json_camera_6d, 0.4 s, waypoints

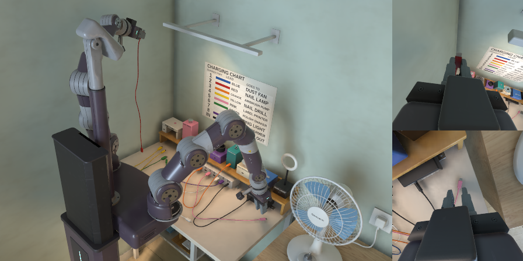R 279 334 1591, 18 77 61, 52 45 -72, 22. L -244 -421 1629, 38 -4 93, 87 37 -34, 15. Base. Camera 1154, 4 -86 -51
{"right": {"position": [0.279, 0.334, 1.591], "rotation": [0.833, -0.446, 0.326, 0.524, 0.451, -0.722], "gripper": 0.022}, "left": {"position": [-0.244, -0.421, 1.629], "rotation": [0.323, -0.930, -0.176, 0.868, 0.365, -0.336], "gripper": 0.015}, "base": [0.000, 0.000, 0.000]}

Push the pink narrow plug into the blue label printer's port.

{"right": {"position": [0.284, 0.345, 1.589], "rotation": [0.833, -0.449, 0.322, 0.521, 0.445, -0.728], "gripper": 0.022}, "left": {"position": [-0.245, -0.421, 1.629], "rotation": [0.321, -0.930, -0.176, 0.869, 0.364, -0.336], "gripper": 0.000}, "base": [0.000, 0.000, 0.000]}
